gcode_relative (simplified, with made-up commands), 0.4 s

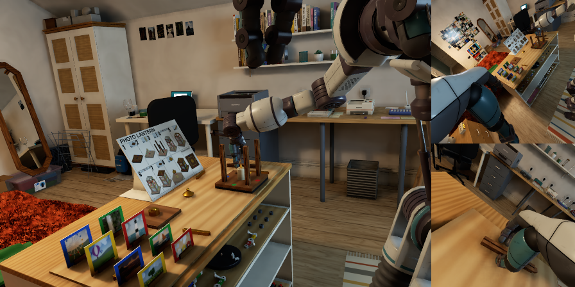R 481 -848 31, 0 0 -100, -21 -98 0, 32, tips 21 32 153, 33 84 154, 9 84 154. L 247 454 572, 0 0 -100, -71 70 0, 119, tips 22 14 152, 30 -130 154, 6 -130 154. Base. Camera 294 758 568, 17 -95 -25, -98 -16 -8

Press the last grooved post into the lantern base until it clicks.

T1 G91 G1 X0.3 Y0.1 Z-1.7
